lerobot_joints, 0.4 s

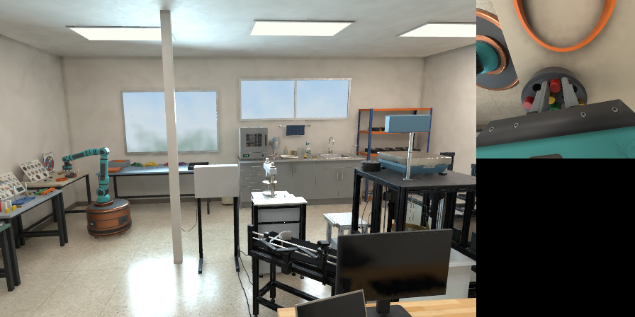R joints 17 -12 117 0 75 80, 508 -137 57, 0 -1 -100, 99 -12 0, 25. Base. Camera -508 4426 897, -33 -93 -16, -94 33 -1
{"j1.pos": 16.9, "j2.pos": -11.6, "j3.pos": 116.8, "j4.pos": -0.3, "j5.pos": 74.7, "j6.pos": 80.1, "grip.pos": 23, "forward.pos": 0.0, "left.pos": 0.0, "turn_left.pos": 0.0}

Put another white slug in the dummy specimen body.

{"j1.pos": 17.0, "j2.pos": -11.9, "j3.pos": 115.1, "j4.pos": -0.3, "j5.pos": 76.7, "j6.pos": 80.0, "grip.pos": 23, "forward.pos": 0.0, "left.pos": 0.0, "turn_left.pos": 0.0}
